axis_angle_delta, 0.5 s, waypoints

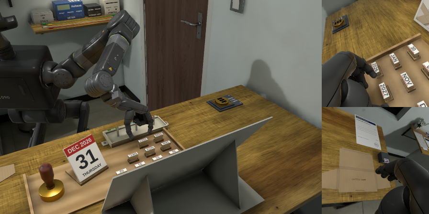R 436 20 1143, 0 0 -100, 100 0 0, 96, tips 15 -12 123, 21 106 124, 4 106 125, -13 107 122, -28 104 102. L 383 560 887, 22 14 -97, 51 -86 -1, 35, tips 15 -13 125, 15 -81 126, 6 -44 74, -10 -40 67, -21 -39 60. Base. Camera 1170 647 1475, -85 -2 -52, -2 100 0

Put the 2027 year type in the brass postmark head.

right position: 0.0 0.1 0.0; rotation: -0.54 0.84 -0.01 0.1
left position: 0.0 0.7 -2.6; rotation: -0.37 0.01 0.93 0.5; gripper: 2.3; thumb: 0.0 -0.8 0.0; index: 0.0 1.1 0.0; middle: 0.0 0.0 0.0; ring: 0.0 0.0 0.0; little: 0.0 0.0 0.0
base: 0.0 0.0 0.0
